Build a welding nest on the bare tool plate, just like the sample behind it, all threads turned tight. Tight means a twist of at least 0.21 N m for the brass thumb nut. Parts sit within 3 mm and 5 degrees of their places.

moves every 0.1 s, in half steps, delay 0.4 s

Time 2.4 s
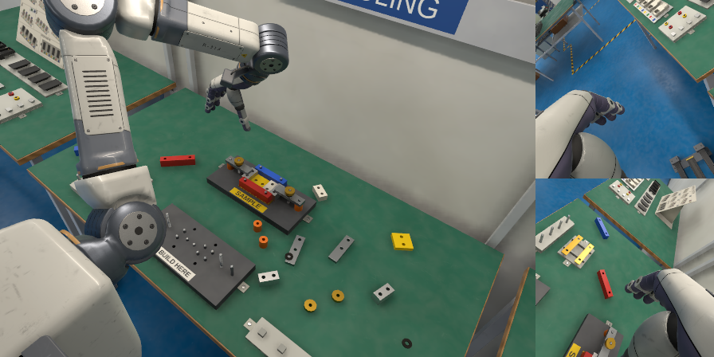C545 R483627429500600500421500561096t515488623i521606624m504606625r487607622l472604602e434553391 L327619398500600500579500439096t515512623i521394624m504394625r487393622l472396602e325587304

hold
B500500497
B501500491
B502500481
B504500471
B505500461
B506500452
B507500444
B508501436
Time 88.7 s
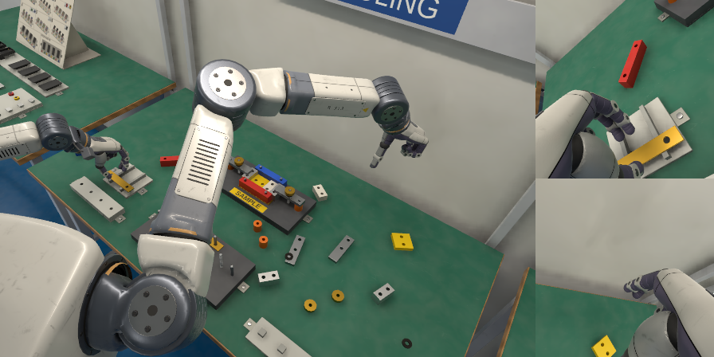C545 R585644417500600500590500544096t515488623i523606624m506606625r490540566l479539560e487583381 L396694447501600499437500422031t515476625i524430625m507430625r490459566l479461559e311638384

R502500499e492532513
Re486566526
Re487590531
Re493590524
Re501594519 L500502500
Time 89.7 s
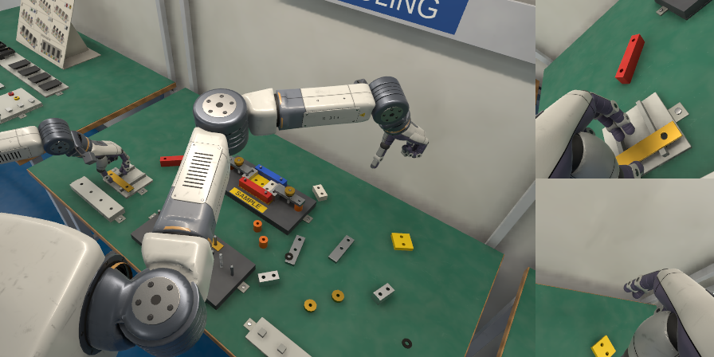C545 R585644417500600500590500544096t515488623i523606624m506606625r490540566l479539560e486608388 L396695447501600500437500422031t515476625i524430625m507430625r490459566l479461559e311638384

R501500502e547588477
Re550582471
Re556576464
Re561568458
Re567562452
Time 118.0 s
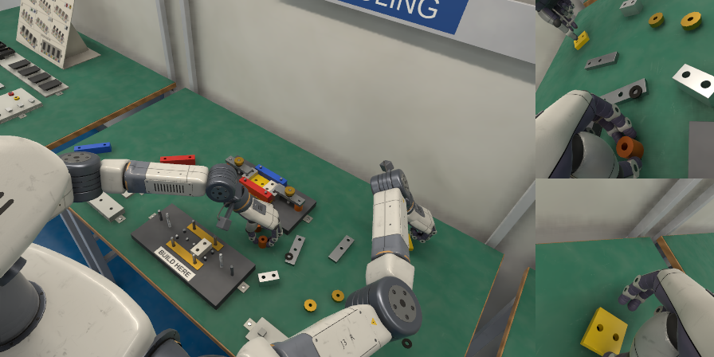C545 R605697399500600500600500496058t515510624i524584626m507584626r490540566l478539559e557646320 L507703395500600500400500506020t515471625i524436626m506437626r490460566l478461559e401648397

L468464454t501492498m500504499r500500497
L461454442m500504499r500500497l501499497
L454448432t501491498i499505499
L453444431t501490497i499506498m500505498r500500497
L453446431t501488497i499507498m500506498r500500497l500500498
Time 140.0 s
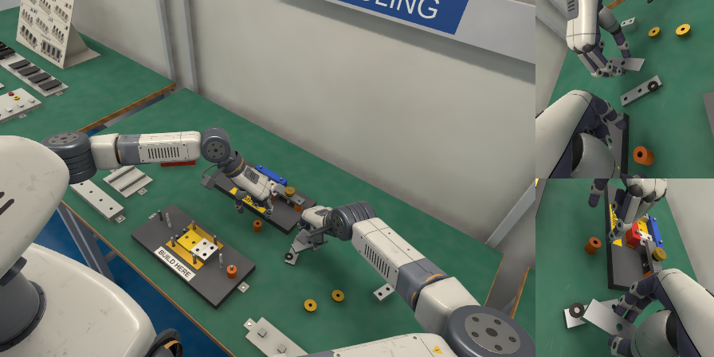C545 R535689386500600500464500593020t515529624i523564625m505564625r490541557l479541552e574617291 L501687407500600499404500527037t515489624i515416626m506457574r490460566l479461559e398638401

R396480479500568500500
R392478477501568502500
R391478475500564500500e429516633 L500500500
R391484475498558501500e414512636
R397488476497550499500e404518626
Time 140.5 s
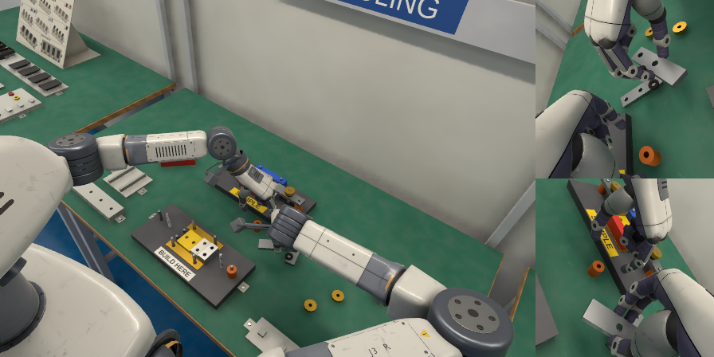C545 R513685381500600500512500599020t515529624i523564625m505564625r490542556l478542551e572620299 L503688409500600500405500532037t515489624i515416626m506457574r490460566l479461559e402638400

R416500480497536499500e415520595
R439506486499522498500e431508566
R470508491500510500500e467496533
R491502497e488496511
hold
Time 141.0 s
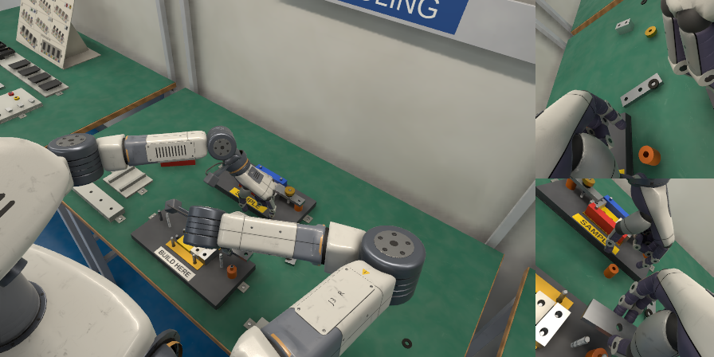C545 R487681375499600500557500582020t515529624i523564625m505564625r490542556l478542551e556624329 L503688409500600500405500532037t515489624i515416626m506457574r490460566l479461559e402638400

hold
hold
hold
hold
Rt502528489r500501500 L498500501
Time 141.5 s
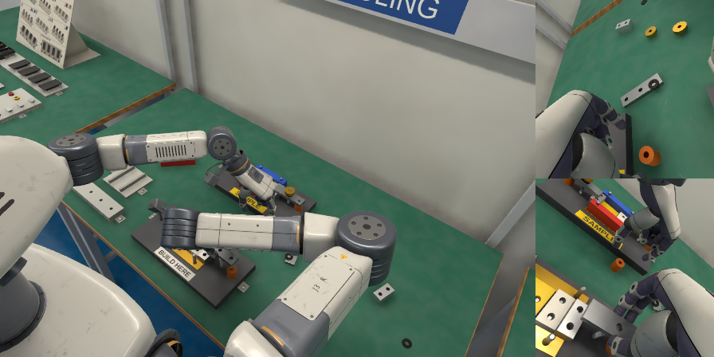C545 R482682374499600500562500578020t515529624i523564625m505564625r490542556l478541551e547625337 L503688409500600500405500532037t515489624i515416626m506457574r490460566l479461559e402638400

hold
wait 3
Lt500504500i501496500m500500506
Lt500511501i504488500m499496525
Lt500518500i506481499m499465546
Lt500518498i506483498m500441542
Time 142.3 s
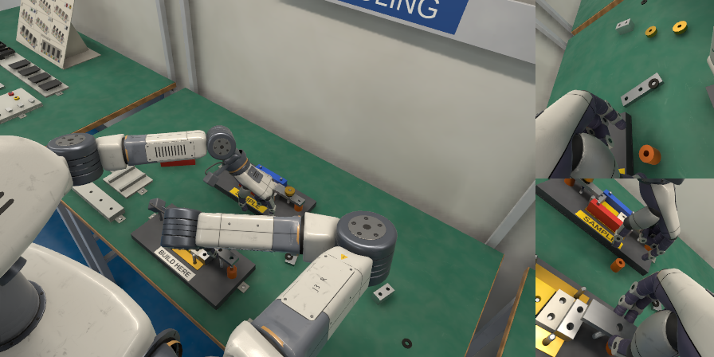C545 R482682374499600500562500578020t515529624i523564625m505564625r490543556l478542551e547625337 L503688409500600500405500532037t515489624i515416626m506457574r490460566l479461559e402638400

Lt500512498i505490499m501452524
Lm502471503
Li502499500m501487499
hold
hold
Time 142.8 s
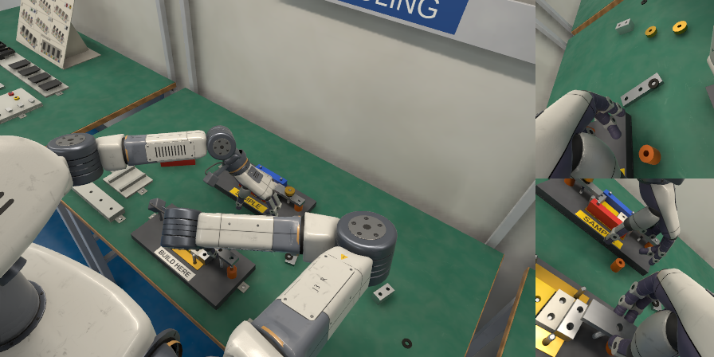C545 R482682374499600500562500578020t515529624i523564625m505564625r490543556l478542551e547625337 L503688409500600500405500532094t515510624i522395624m505407626r490460566l479461559e402638400

hold
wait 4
R498504501502502499500 L499504498t500494501i500507501m500507500
R498510501 L499508498t500489501i500512501m500512500
R498516501 L500512500t500485501i500513500m500512500
R500516500 L501510502t500487500i500511500m500512500
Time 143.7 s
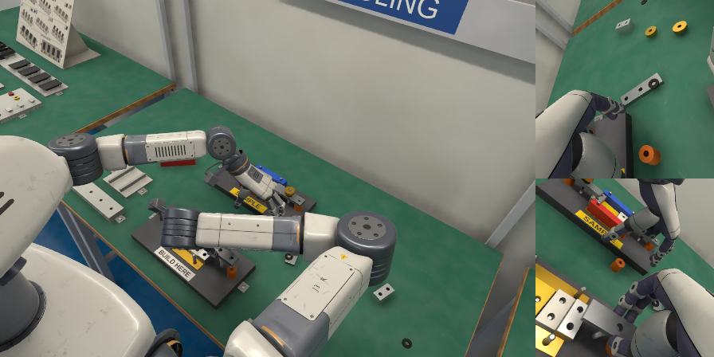C545 R482682374499600500562500578020t515529624i523564625m505564625r490543556l478542551e547625337 L503688409500600500405500532096t515512623i524394624m506394625r490460566l479461559e402638400

R500516500 L502510499t500488500i500512500m500512500
R502518499 L502510499t500487500i500513500m500512500
R500520500 L500510500t500487500i500512500m500512500
R500522500 L500510500t500489500i500512500m500512500
R500524500 L500510500t500492500i500505500m500507500
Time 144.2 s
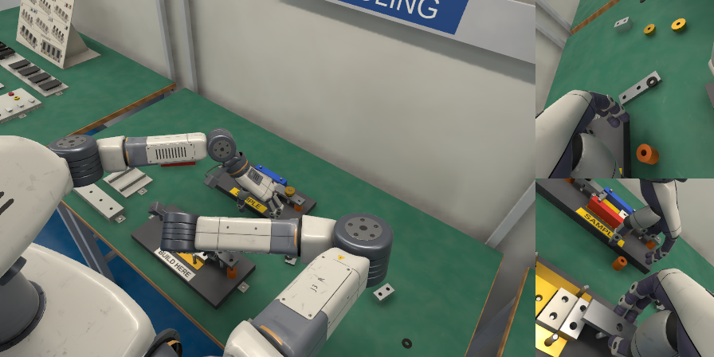C545 R481686374500600501563499578020t515529624i523564625m505564625r490543556l478542551e546628338 L503690409500600500405500532066t515494624i524413625m506412625r490460566l479461559e402639400

R500524500 L500510500t500498500i500504500m500505500
R500516500 L500510500t500498500m500503500
L500510500t501496499i500504499m500503499
L500510500t500498500i500501500m500501500
L500510500t500493498i500504499m500504499r500500499l500500499
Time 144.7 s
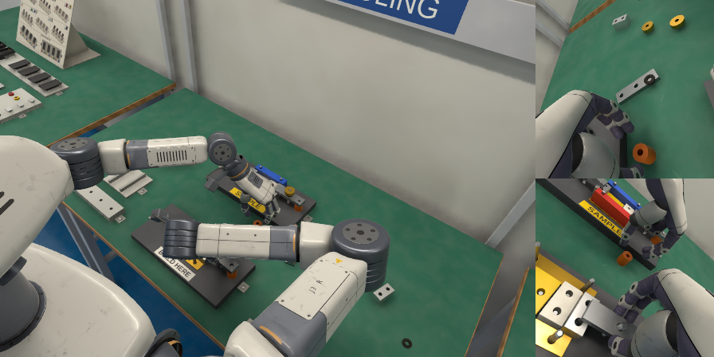C545 R481692374500600501563499578020t515529624i523564625m505564625r490543556l478542551e546631337 L503693409500600500405500532037t515479624i524427625m506427625r490460566l479461559e402640399

L500510500t500501500i500499500m500499500r499500500l500501500
L500510500m500499500r500500501
L500510500m500498501r500500501l500500501
L500512500
L500516500
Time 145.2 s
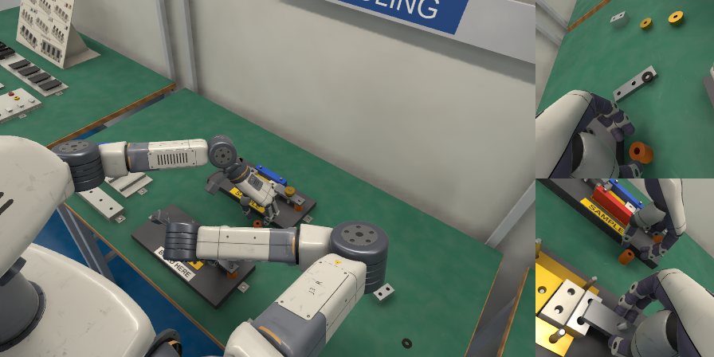C545 R481692374500600501563499578020t514529624i523564625m505564625r490543556l478542551e546632337 L503695409500600500405500532028t515474623i524431625m506431625r490460566l479461559e403641399

L500522500
L500526500
L500524500
L500516500
hold
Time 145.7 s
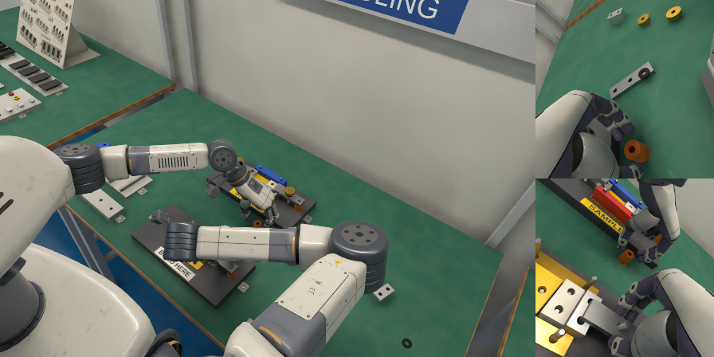C545 R481692374500600501563499578020t514529624i523564625m505564625r490543556l478542551e546632337 L503699409500600500405500532033t515477624i524430625m506429625r490460566l479461560e403644398

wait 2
Rt501515496i499492498m500493498 L501500502t500496501i500503501m500505500
R500500500t499500500i500499500m500499500
R500498500t500498500i500502500m500502500 Lt500495500i500504500m500505500
R502494499t500496500i500504500m500504500 Lt500494500i500506500m500505500
R507476500t501495500i500507500m500506500r500499502l500499501e508480497 L501500502t500495500i500506500m500505500
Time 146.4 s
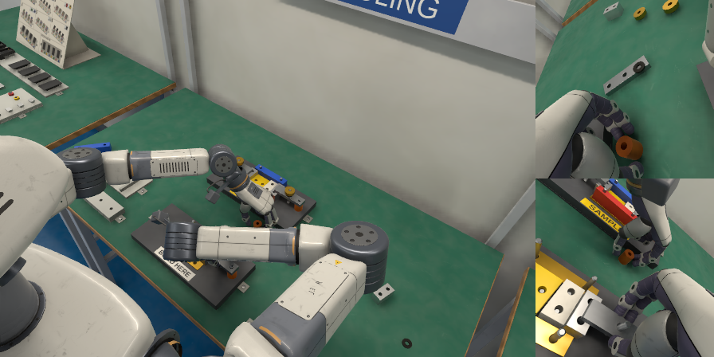C545 R481692374500600501563499578020t514529624i523564625m505564625r490543556l478542551e546632337 L503702409500600500405500532033t515477624i524430625m506429625r490460566l479461560e403646397

R518458498500502500500i500505500r500500504l501498505e516470491 Lt500496500i500506500m500506500
R549450493500504500500i500502500m501502500r500498506l500499504e541464467 Lt500499499i500502499m500501499
R581460488500506500500t500499500r500499503l500499503e566466438 L497498499t500494498i499503499m500502499r500500499l500500499
R608476484500508500500t500501500r500497504l500499504e577472414 L488484501500498500500t501489497i499504499m500503498r500500497l501500497
R619492482500510500500r500498503l501499504e578480398 L476468500502494499500t501487497i499505499m500505498
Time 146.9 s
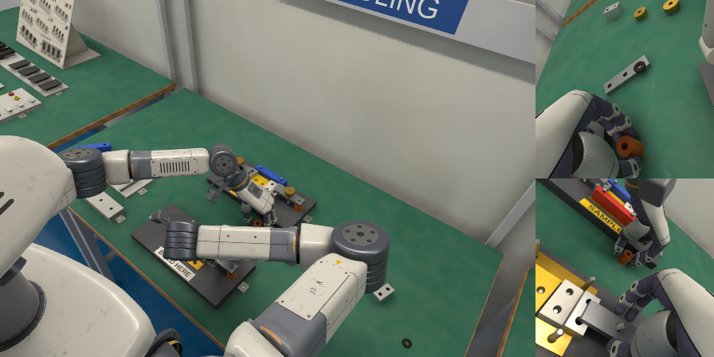C545 R482691374500600501563500578029t514525625i523569625m506569625r490543556l478541551e547630337 L503702409500600500405500532019t515471625i524436626m506436626r490460566l479461560e403645397

R619500482500512500500r500499503l501500504e570484394 L448458499502490499500i499506498r500500497l501499497
R617502483500512500500r500500502e559486392 L422456500500486500500i499507498m499506498r500500497l501500497
R617504483499512498500e550486393 L403462503498480501500r500500497
R620504481499514498500r500501501e542490391 L396462503498476501500r500500497l500500498
R617504480500514500500e532492398 L395468502500474500500e383474495
